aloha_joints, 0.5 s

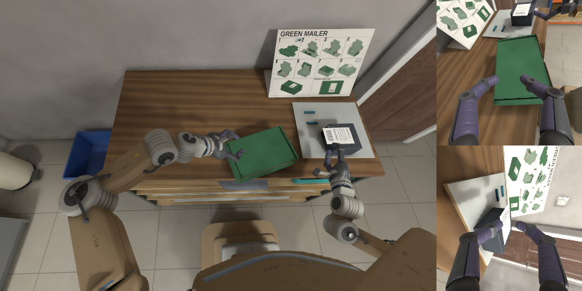R joints 7 30 -55 126 79 -40 -7, 447 -315 121, 93 -25 -28, 26 -10 96, 22, tips 0 -19 146, 0 19 147. L joints 75 38 -75 103 -45 -4 158, 468 49 169, 29 -73 -61, -95 -27 -13, 37, tips 0 27 146, 0 -26 146. Torso joints 490. Base. Camera 168 145 810, 42 -3 -91, -6 -100 0
[1.303, 0.662, -1.315, 1.794, -0.784, -0.069, 2.759, 0.30, 0.000, 0.027, 0.146, 0.000, -0.026, 0.146, 0.114, 0.524, -0.958, 2.201, 1.386, -0.695, -0.125, 0.17, 0.000, -0.019, 0.146, 0.000, 0.019, 0.147, 0.490, 0.000, 0.000, 0.000]

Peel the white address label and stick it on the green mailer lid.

[1.303, 0.663, -1.314, 1.796, -0.784, -0.069, 2.760, 0.30, 0.000, 0.028, 0.146, 0.000, -0.027, 0.147, 0.111, 0.390, -0.866, 2.200, 1.452, -0.730, -0.340, 0.17, 0.000, -0.020, 0.145, 0.000, 0.020, 0.146, 0.490, 0.000, 0.000, 0.000]
